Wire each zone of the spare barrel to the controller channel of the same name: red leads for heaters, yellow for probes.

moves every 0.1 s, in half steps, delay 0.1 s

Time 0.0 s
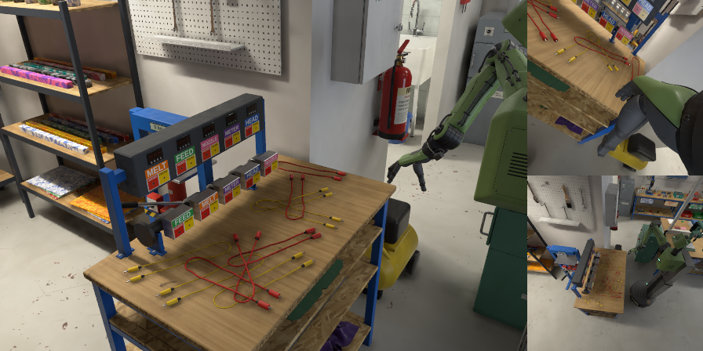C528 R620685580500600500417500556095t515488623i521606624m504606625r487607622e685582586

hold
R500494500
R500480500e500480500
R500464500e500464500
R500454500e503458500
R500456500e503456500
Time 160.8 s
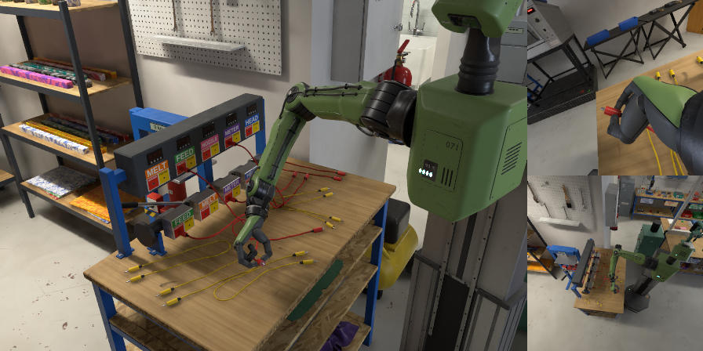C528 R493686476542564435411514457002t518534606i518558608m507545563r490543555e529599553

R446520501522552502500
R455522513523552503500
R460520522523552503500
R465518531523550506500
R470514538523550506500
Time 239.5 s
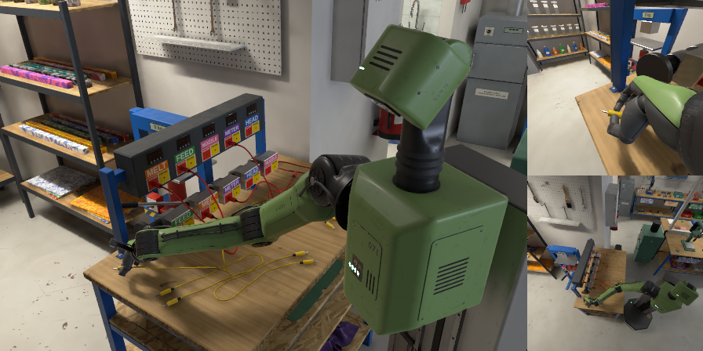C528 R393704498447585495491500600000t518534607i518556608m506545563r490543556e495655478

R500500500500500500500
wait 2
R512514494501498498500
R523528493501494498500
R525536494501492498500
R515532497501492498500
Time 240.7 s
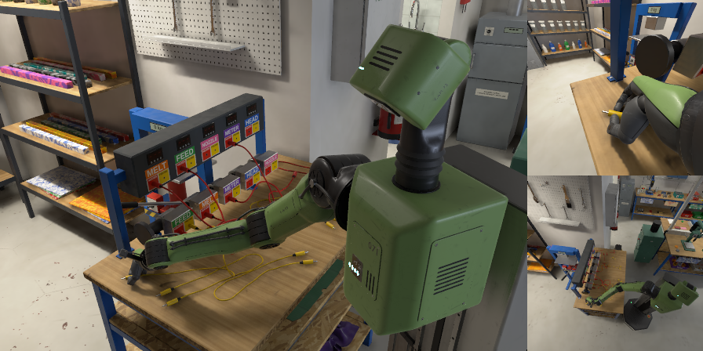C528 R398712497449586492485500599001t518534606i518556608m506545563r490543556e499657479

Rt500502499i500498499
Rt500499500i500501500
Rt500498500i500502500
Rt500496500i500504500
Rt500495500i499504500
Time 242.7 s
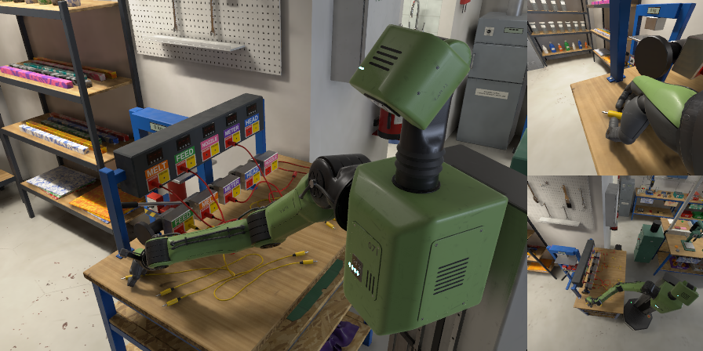C528 R398710497448585493485500599010t517528607i517565608m506544574r490540566e500657479

R510500500501494506500
R504512498
R501518498500496500500
R498512499
hold
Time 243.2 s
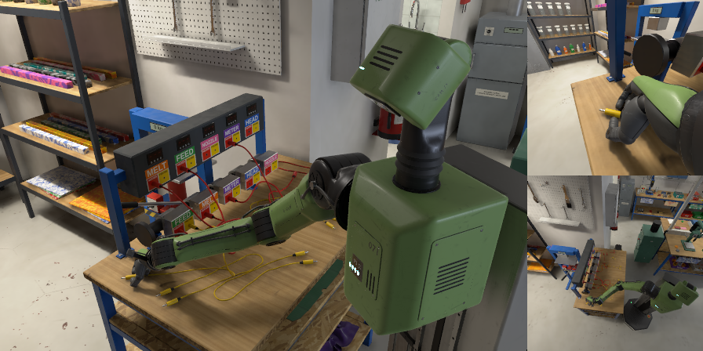C528 R400711497446584491482499598010t517528607i517565608m506544574r490540566e503657481

R500500500500500500500
hold
hold
Rt500501500
hold
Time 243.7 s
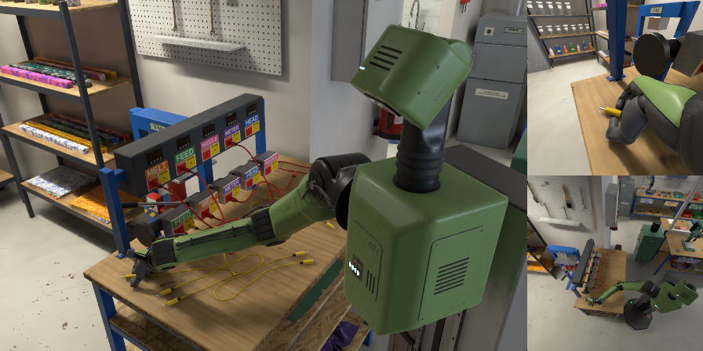C528 R400712497447584491482499598010t517529606i517565608m506544574r490540566e503657481

Rt500502500i500498500
Rt500505500i501495500
hold
Ri501495500
Ri500495500
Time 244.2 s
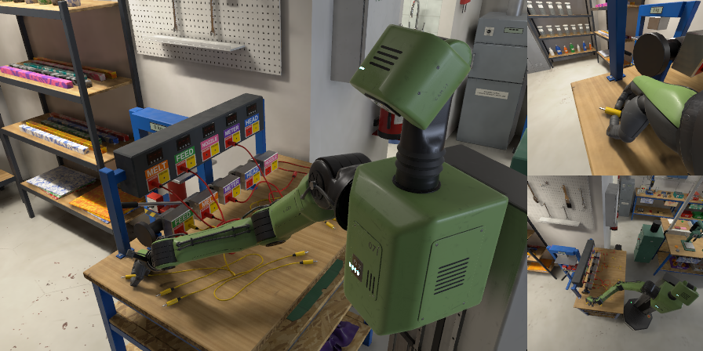C528 R400712497447584491482499598004t518533606i518561608m506544574r490540566e503657481

Rt500501500i500495500
Rt500499500i500499500
Rt500506497i501493496m500500498r500500498
Rt501512494i502488493m500500497r500500497
Rt501510495i502490495m500500497
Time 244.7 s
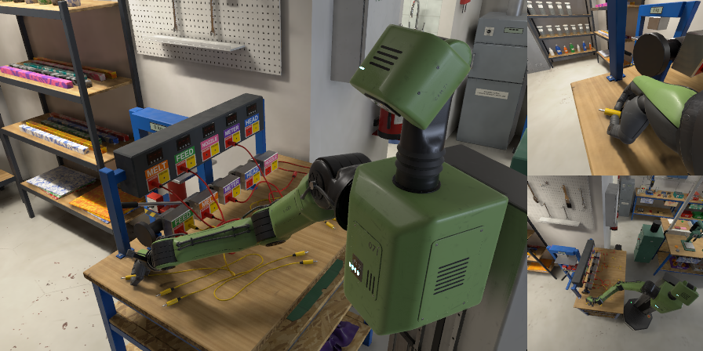C528 R400712497447584491482499598001t518534606i518557608m506544574r490540566e503657481

Rt501506497i501494497m500500497r500500497
R501486498500502503500i501493497m500500497r500500497
R501468498500506503500m500500497
R500458500502508504500m500500497r500500497
R500460500502508504500
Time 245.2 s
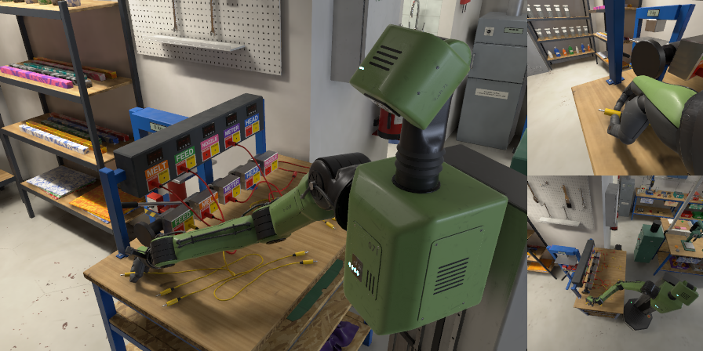C528 R400708497445583492484499599001t518534606i519556608m507544568r490540561e503656482

R500472500t500507497m500500497r500501497
hold
Rm500500497r500501498
hold
Rt501507496m500501498r500501499
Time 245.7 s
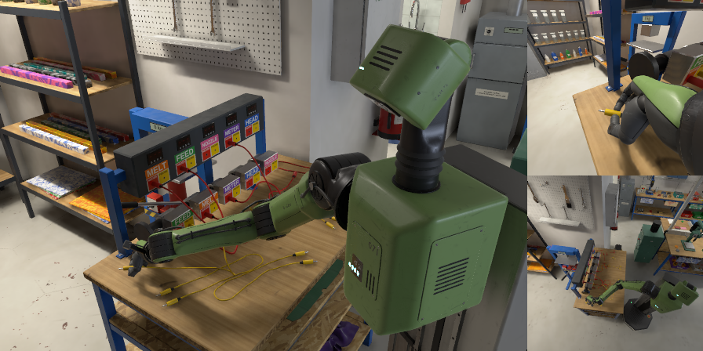C528 R399703497444582495487498599001t517534606i519556608m507544564r490541557e503655484

R498478493500506500500t502511494i502490494r500502499
R495450486501512498500t502512494i502489494
R493422479502514497500
R491408473502516497500t501512494i502488493
R494400472502516497500t502514493i503487492
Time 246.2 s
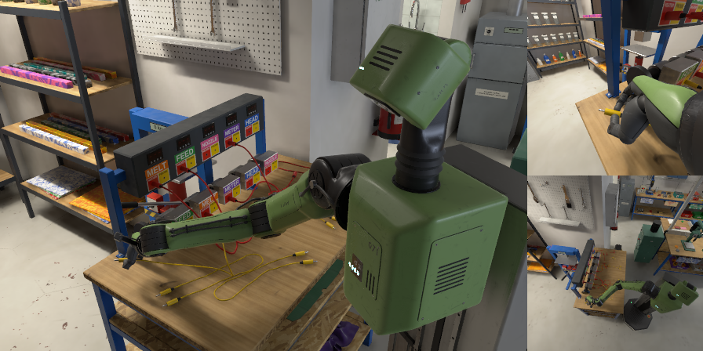C528 R398692494444583500495496600001t518535606i519556608m507545563r490543556e500653484

R496398476501516496500t502517491i502484490
R499398479500516497500t503519488i501482488
R500400480498514499500t503521486i504481486
R500402474496512499500t504524484i505479483
R496404469492508501500t503522486i504480485
